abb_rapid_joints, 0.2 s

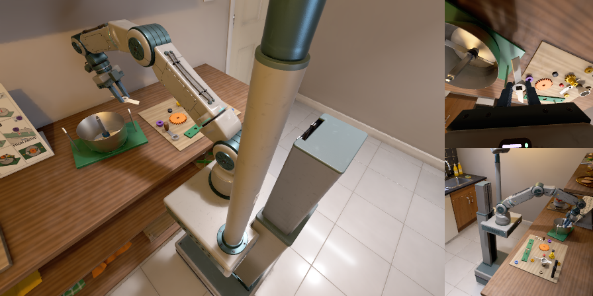R joints -6 51 6 58 -10 92 -13, 637 71 166, -34 -16 -93, 44 -90 0, 27. Torso joints 509. Base. Camera -166 336 678, 43 -52 -74, -72 -69 6
MoveAbsJ [-6.4,50.6,6.3,58.5,-10.3,92.5,-13.0], vmax, fine, tool0;
g_MoveTo 26.9;
Set_torso [508.9];
Set_base [0.0,0.0,0.0];

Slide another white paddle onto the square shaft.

MoveAbsJ [-8.1,50.8,5.7,56.1,-6.0,95.1,-3.0], vmax, fine, tool0;
g_MoveTo 17.0;
Set_base [0.2,0.0,0.0];
